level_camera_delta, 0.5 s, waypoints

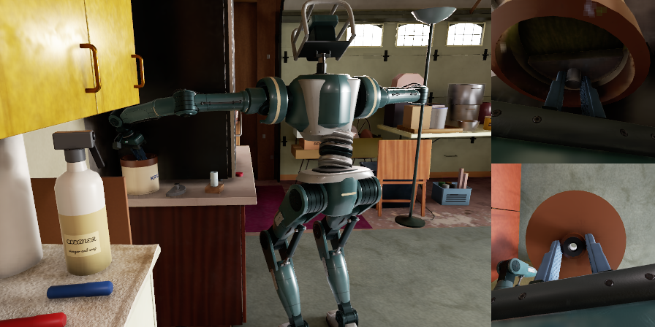R 510 277 1826, -11 96 27, 92 0 39, 35. L -448 331 1430, 24 89 38, -84 0 54, 22. Base. Camera 462, 0 24 97, 100 1 0

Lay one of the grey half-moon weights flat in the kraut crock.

R499499500500500500490 L500502500499501500510 B500500500
